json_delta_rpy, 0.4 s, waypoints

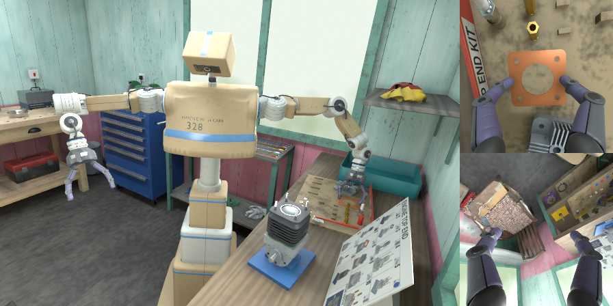R 404 -371 1046, 30 33 -89, -35 91 22, 120, tips 0 -68 146, 0 68 147. L 42 700 868, 26 -14 -95, -49 -87 -1, 78, tips 0 48 146, 0 -47 146. Base. Camera 1193 97 1519, -93 0 -36, -3 100 6

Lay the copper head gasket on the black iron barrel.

{"right": {"position": {"x": -0.1, "y": 0.4, "z": 0.2}, "thumb": {"thumb_x": 0.0, "thumb_y": 0.1, "thumb_z": 0.0}, "index": {"index_x": 0.0, "index_y": -0.3, "index_z": 0.1}}, "left": {"position": {"x": -0.8, "y": -0.2, "z": 8.5}, "rotation": {"roll": 0.3, "pitch": 0.6, "yaw": 0.1}, "grip": 0.50, "thumb": {"thumb_x": 0.0, "thumb_y": -24.2, "thumb_z": -3.1}, "index": {"index_x": 0.0, "index_y": 34.7, "index_z": -6.1}}, "base": {"forward": -0.2, "left": 0.2, "turn_left": -0.1}}
